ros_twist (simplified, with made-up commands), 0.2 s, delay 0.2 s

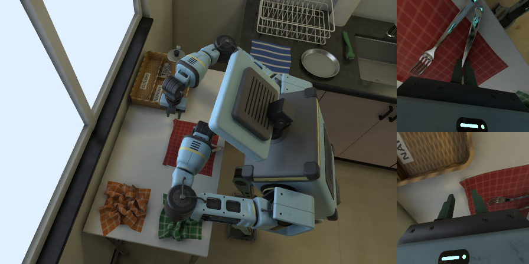R 535 -151 69, 0 0 -100, -100 1 0, 40. L 379 -9 17, 0 -1 -100, -50 87 0, 6. Base. Camera 369 554 1183, 3 -50 -87, -98 -19 7

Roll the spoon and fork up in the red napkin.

right_twist: {linear: {x: 0.000, y: 0.000, z: 0.000}, angular: {x: 0.00, y: 0.00, z: -0.04}}
right_gripper: {position: 0.040}
left_twist: {linear: {x: 0.002, y: 0.010, z: 0.125}, angular: {x: 0.00, y: 0.00, z: 0.04}}
left_gripper: {position: 0.006}
cmd_vel: {linear: {x: 0.000, y: 0.000}, angular: {z: 0.00}}
